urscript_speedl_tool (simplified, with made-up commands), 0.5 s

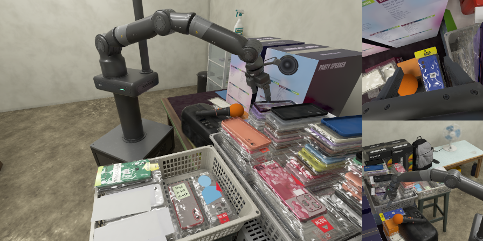R 367 351 771, 41 90 11, 28 -1 -96, 89. Camera 715, -1 53 85, 100 3 0

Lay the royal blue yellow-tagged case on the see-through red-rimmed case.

speedl(in_tool([-0.051, 0.014, 0.137, 0.00, 0.01, -0.02]), a=5)
rq_move(49)
